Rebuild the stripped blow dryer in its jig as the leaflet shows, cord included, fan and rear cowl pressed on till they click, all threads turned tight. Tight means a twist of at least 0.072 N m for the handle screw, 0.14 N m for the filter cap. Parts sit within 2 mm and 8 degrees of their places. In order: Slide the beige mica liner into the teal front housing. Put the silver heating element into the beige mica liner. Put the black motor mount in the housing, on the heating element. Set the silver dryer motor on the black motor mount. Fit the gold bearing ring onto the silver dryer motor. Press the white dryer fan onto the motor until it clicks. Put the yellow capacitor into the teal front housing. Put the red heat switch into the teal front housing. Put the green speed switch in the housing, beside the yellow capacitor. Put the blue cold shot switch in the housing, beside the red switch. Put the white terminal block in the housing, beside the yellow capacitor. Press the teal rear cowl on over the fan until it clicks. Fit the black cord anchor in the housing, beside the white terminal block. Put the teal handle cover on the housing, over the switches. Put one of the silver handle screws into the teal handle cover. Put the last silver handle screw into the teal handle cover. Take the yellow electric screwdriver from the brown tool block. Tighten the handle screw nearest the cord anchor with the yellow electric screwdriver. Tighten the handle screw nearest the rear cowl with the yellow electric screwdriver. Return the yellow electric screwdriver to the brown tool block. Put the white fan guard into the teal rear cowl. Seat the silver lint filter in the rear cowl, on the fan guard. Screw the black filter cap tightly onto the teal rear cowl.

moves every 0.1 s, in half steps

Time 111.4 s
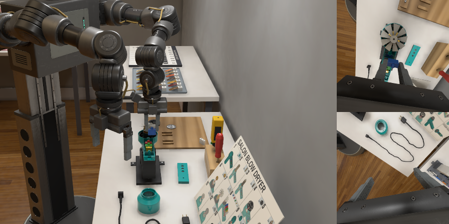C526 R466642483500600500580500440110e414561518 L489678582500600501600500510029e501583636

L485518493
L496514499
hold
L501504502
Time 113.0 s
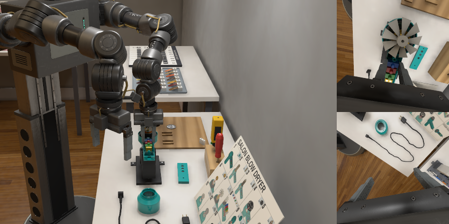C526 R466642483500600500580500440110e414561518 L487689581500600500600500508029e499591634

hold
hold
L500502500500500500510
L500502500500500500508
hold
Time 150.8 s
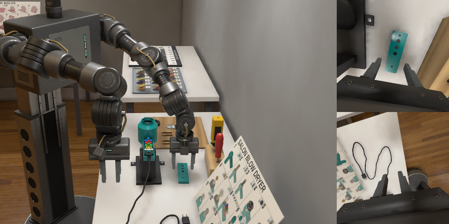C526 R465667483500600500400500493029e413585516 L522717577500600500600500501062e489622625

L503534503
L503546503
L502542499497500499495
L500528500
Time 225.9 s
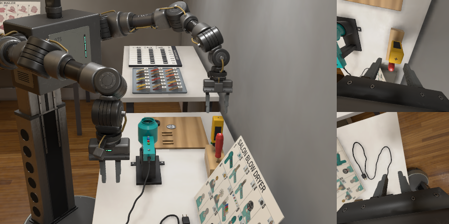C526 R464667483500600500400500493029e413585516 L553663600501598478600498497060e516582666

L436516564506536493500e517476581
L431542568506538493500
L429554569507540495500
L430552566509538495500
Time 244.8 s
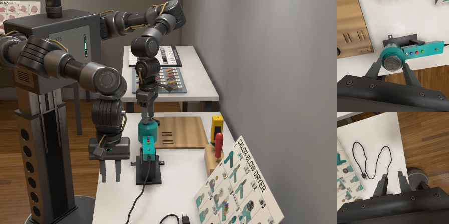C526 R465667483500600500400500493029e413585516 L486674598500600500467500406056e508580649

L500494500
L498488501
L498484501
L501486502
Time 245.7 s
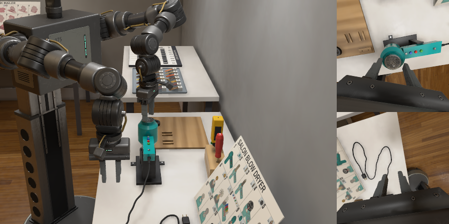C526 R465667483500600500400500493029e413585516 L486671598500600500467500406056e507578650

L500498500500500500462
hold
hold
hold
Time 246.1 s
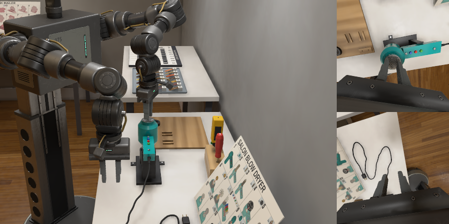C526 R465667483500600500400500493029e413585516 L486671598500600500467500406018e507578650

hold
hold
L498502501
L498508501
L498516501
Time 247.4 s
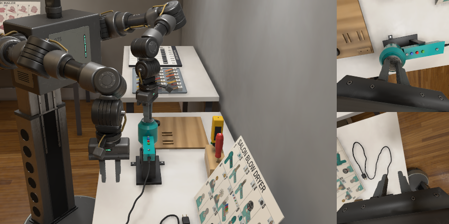C526 R464667483500600500400500493029e413585516 L486674598500600500467500406018e508580649

hold
L502500499
L501490502
L501484502
L500484500
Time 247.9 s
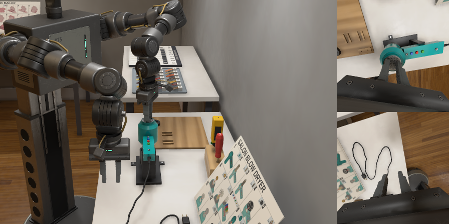C526 R465667483500600500400500493029e413585516 L486673598500600500467500406018e508579650

L500488500
L500492500500500500538
hold
hold
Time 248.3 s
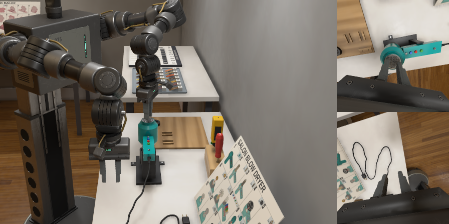C526 R465667483500600500400500493029e413585516 L486671598500600500467500406028e507578650

hold
hold
hold
hold
hold
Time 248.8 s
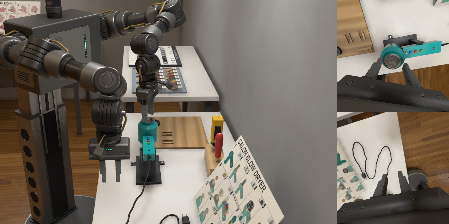C526 R465667483500600500400500493029e413585516 L486671598500600500467500406056e507578650

L500500500500500500462
hold
hold
hold
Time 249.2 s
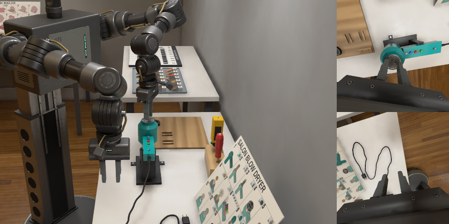C526 R465667483500600500400500493029e413585516 L486671598500600500467500406018e507578650

hold
hold
L498504501
L499510503
L499516503
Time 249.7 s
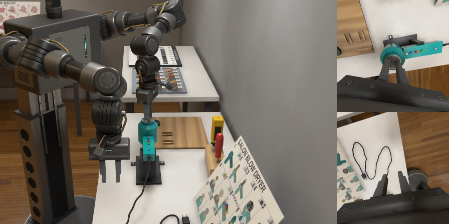C526 R465667483500600500400500493029e413585516 L486672598500600500467500406018e507579650

L501516502
L500512500
L500508500e496498495
L500508500
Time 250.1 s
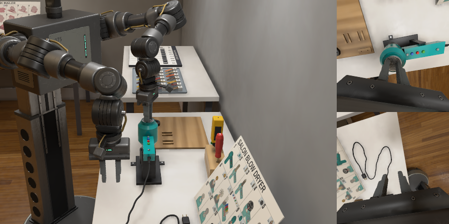C526 R465667483500600500400500493029e413585516 L486674598500600500467500406018e508580649

L500508500
L500508500
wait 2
L500498500
L500488500
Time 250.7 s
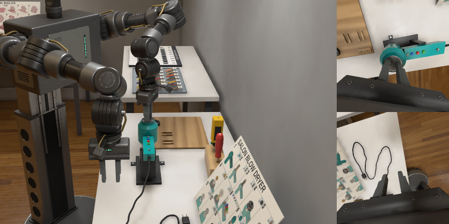C526 R464667483500600500400500493029e413585516 L486674598500600500467500406018e507579649

L500484500
L500482500
L499488503
L501492502500500500538
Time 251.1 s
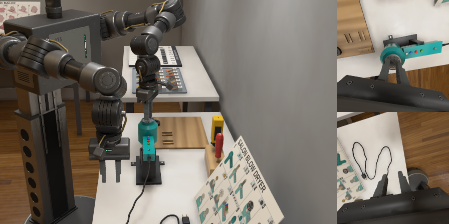C526 R465667483500600500400500493029e413585516 L486671598500600500467500406018e507577650

L500498500
hold
hold
hold
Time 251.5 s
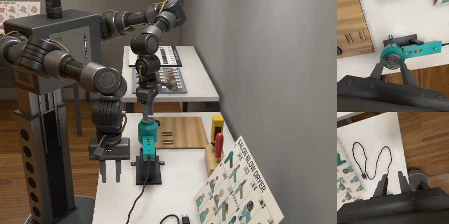C526 R465667483500600500400500493029e413585516 L486671598500600500467500406051e507577650

hold
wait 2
L500500500500500500462
hold
hold
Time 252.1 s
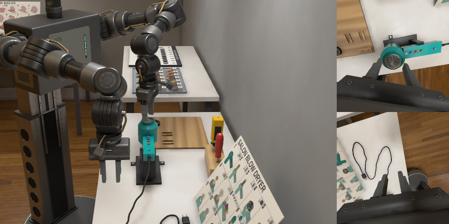C526 R465667483500600500400500493029e413585516 L486671598500600500467500406049e507577650

hold
hold
hold
L501504502
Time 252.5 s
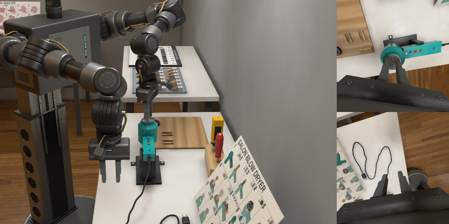C526 R465667483500600500400500493029e413585516 L486671598500600500467500406018e507577650

L500510500
L500516500
L500516500
L500512500
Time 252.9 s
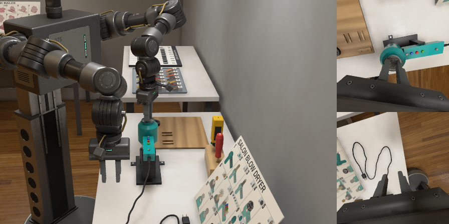C526 R465667483500600500400500493029e413585516 L486674598500600500467500406018e507579649

L500508500
L498506501
L498506501
L500508500
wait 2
L498498501
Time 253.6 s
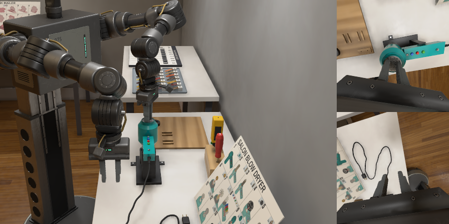C526 R464667483500600500400500493029e413585516 L486674598501600500467500406018e508580649

L498488501
L500484500
L500482500
L499488503
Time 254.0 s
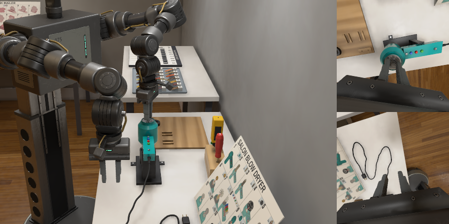C526 R465667483500600500400500493029e413585516 L486672598500600500467500406018e507578650

L501492502500500500538
hold
hold
hold
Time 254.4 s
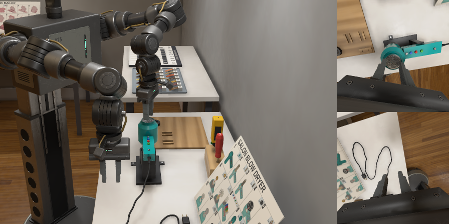C526 R465667483500600500400500493029e413585516 L486671598500600500467500406042e507577650

L498500501
hold
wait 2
L500500500500500500462
hold
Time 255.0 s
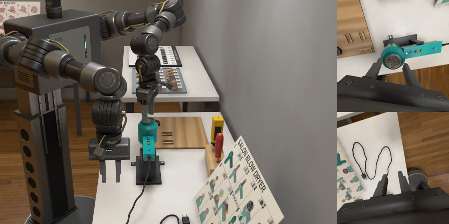C526 R465667483500600500400500493029e413585516 L486671598500600500467500406056e507578650

hold
hold
hold
hold
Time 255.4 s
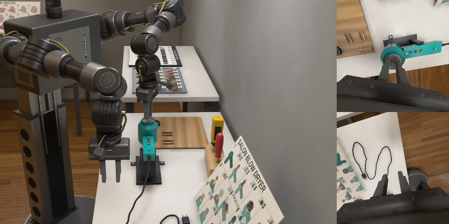C526 R465667483500600500400500493029e413585516 L486671598500600500467500406018e507578650

hold
L500508500
L498514501
L498516501
L500514500
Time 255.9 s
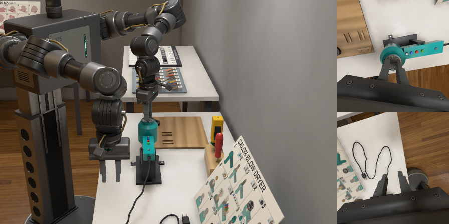C526 R465667483500600500400500493029e413585516 L486673598500600500467500406018e507579650

L500510500
L500508500
hold
L500508500
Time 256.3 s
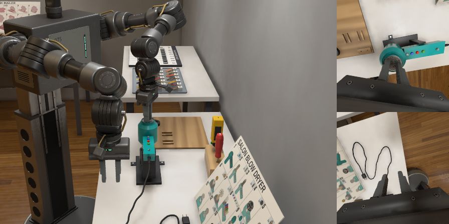C526 R464667483500600500400500493029e413585516 L485674598500600499467500406018e508580649

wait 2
L501498502
L501488502
L500484500
L500482500
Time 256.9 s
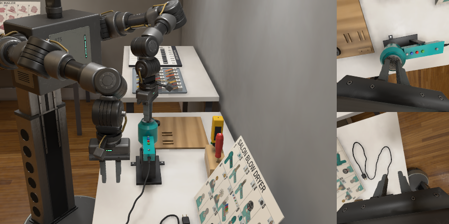C526 R465667483500600500400500493029e413585516 L486673598500600500467500406018e507579650

L500488500
L500492500500500500538
hold
hold
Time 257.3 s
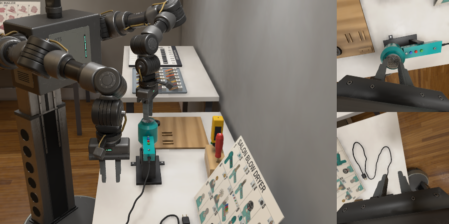C526 R465667483500600500400500493029e413585516 L486671598500600500467500406037e507578650

hold
hold
hold
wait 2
L500500500500500500462
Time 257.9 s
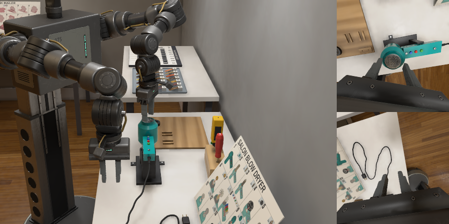C526 R465667483500600500400500493029e413585516 L486671598500600500467500406056e507578650

hold
hold
hold
hold
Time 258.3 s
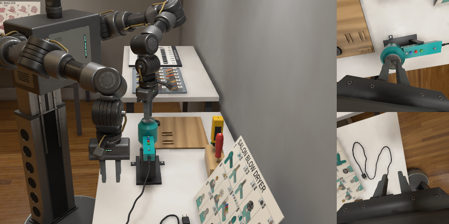C526 R465667483500600500400500493029e413585516 L486671598500600500467500406018e507578650

hold
L500504500
L501510502
L501516502
L500516500
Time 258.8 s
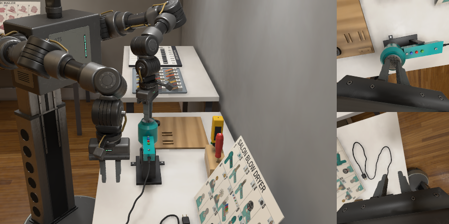C526 R465667483500600500400500493029e413585516 L486673598500600500467500406018e508579650

L500514500
L500512500
L500512500
L500514500
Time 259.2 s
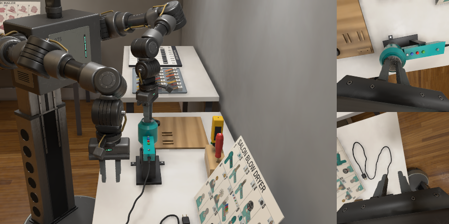C526 R464666483500600500400500493029e413585516 L486675598501600500467500406018e508580649

L500516500
hold
L500512500
L501506502
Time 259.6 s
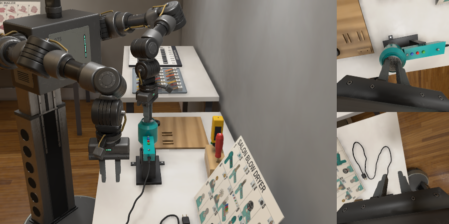C526 R464667483500600500400500493029e413585516 L486675598501600500467500406018e508581649

L501502502
hold
hold
hold
L500476500
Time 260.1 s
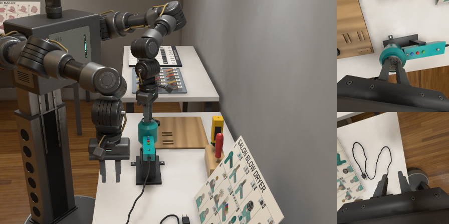C526 R464667483500600500400500493029e413585516 L486675598501600500467500406018e508581649

L500448506e494460513
L502434529500492500500e502448535
L500446559500482500540e514458557
L503488584501472502540e529490568
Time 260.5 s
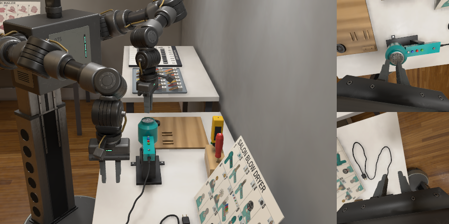C526 R464667483500600500400500493029e413585516 L486665603501600500472500404021e508573655

L506526598501468502540
L506554602501466502540
L505558600500468500528
L503558601502466499500
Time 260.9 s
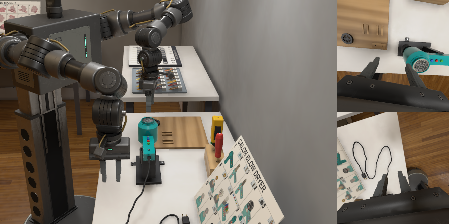C526 R465667483500600500400500493029e413585516 L487672622500600500494500400078e516578670

L503556601502468499500
L504558603500466500500
L506558602500466500500e522546577
L505556600500468500500e519544580
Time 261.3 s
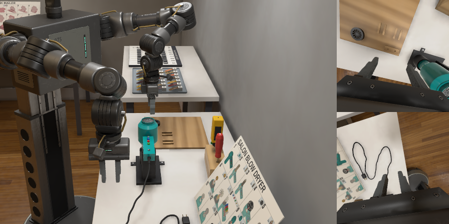C526 R465667483500600500400500493029e413585516 L488683642500600500517500401078e522588684

L503556601501468502500e511548583
L503556601501466502500
L503556601500466500500
L506556602502468499500
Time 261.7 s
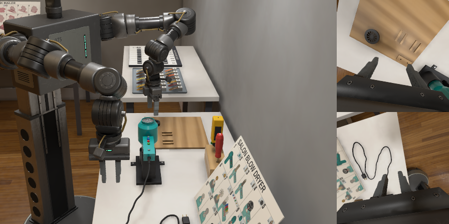C526 R465667483500600500400500493029e413585516 L489694662500600500539500408078e524598703

L504558603502468499500
L505558600500468500500
L504556592500468500500
L502556570500478500500e468548593
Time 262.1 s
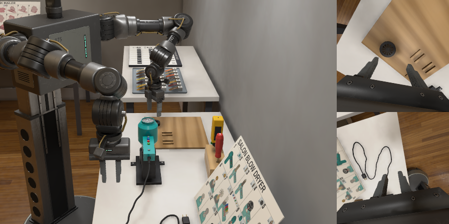C526 R465667483500600500400500493029e413585516 L489706681499600500558500418078e519608726

L501550538502488499500e480548550
L500534513e492532518
L500518500e501514502
L501506497499500498500e500504500
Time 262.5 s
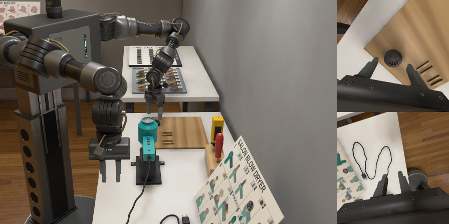C526 R465667483500600500400500493029e413585516 L490713686500600501562501422078e517615732

L499504498
hold
L500500500
hold
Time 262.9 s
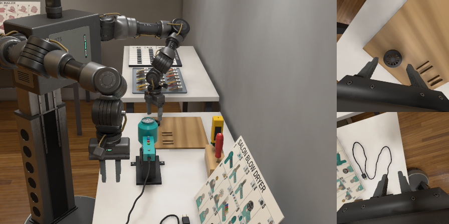C526 R465667483500600500400500493029e413585516 L490714686500600500562500422078e517615732

hold
hold
L498518501500500500495
L498536501
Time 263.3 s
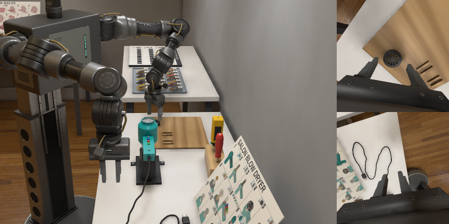C526 R465667483500600500400500493029e413585516 L490715686500600500562500422078e517616732

L498546501
L500542500
L500528500498500501497
L500514500
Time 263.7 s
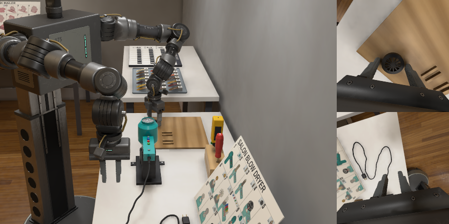C526 R465667483500600500400500493029e413585516 L489723686500600500562500422070e516621732

hold
hold
hold
L499500498500500500495
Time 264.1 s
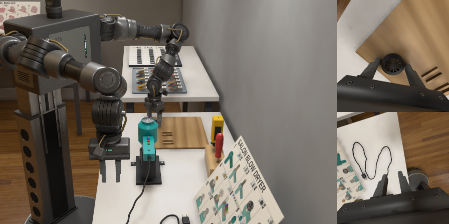C526 R465667483500600500400500493029e413585516 L489723686500600500562500422070e516621732

hold
L500500500500500500495
hold
L500500500500500500495
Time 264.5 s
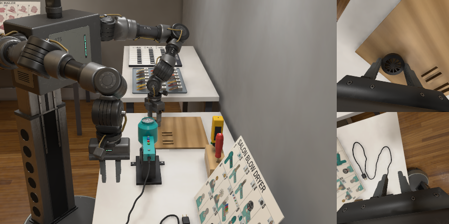C526 R465667483500600500400500493029e413585516 L489723686500600500562500422060e516621732

hold
L500500500500500500495
hold
L500500500500500500504
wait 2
L500474494500498500500
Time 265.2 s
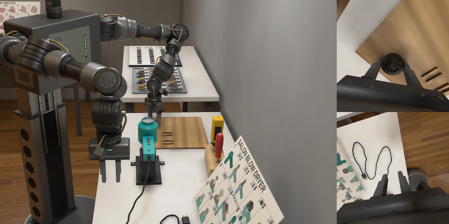C526 R465667483500600500400500493029e413585516 L489723686500600500562500422058e516621732

L499448485500496500500e512464481
L498430458500488500500
L495430429503480501500
L496432408503474501500
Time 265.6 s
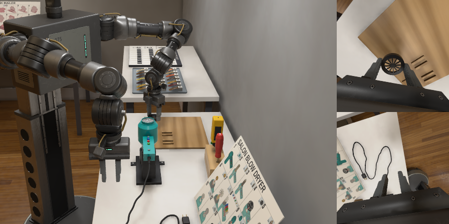C526 R465666483500600500400500493029e413585516 L489710676500600500569500428058e520614723

L497436403502472499500
L496438401500472500500
L494438402500472500500
L494438402500472500500
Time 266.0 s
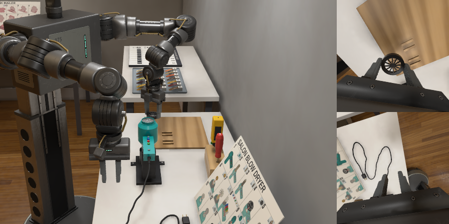C526 R465667483500600500400500493029e413585516 L488698657500600500582500442058e524604701

L494440402498472501500e495438406
L496440401498472501500e490438414
L496438401500472500500
L496440401500472500500
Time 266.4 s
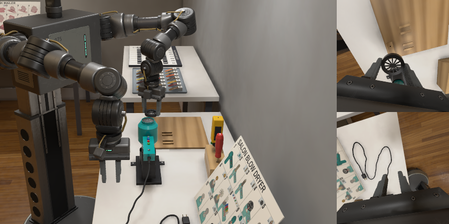C526 R465667483500600500400500493029e413585516 L487686638500600500591500459058e522593683

L496438401500472500500
L494440402500472500500e469432428
L496438401500472500500e460428425
L496438401500472500500e460442432
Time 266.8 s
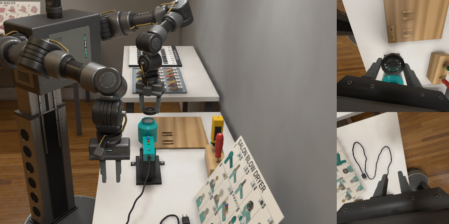C526 R465667483500600500400500493029e413585516 L487674619500600501597500477058e516581667

L494438402498472501500e462458437
L494446402498472501500
L496458408500474500500
L497492435500482500500
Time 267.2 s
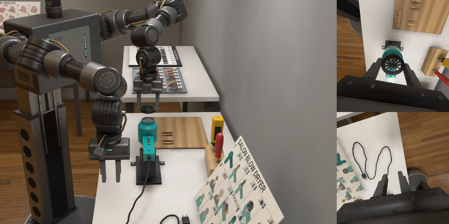C526 R465667483500600500400500493029e413585516 L485664600499600500600501495058e509574655

L500526464
L501534491497498499500
L502520499
L501508502
